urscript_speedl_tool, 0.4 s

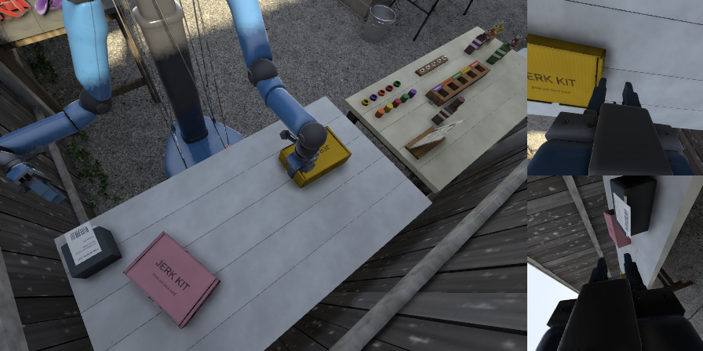R -585 752 262, 80 23 -55, -15 97 18, 32. L 176 760 387, -1 100 1, -84 0 -54, 32. Base. Camera 893, 7 90 43, 100 -8 0

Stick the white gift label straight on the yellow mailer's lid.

speedl(in_tool([-0.012, 0.000, 0.013, 0.00, 0.00, 0.00]), a=5) # right
rq_move(167) # right
speedl(in_tool([0.000, 0.000, 0.000, 0.00, 0.00, 0.00]), a=5) # left
rq_move(168) # left
set_base([0.000, 0.000, 0.000])
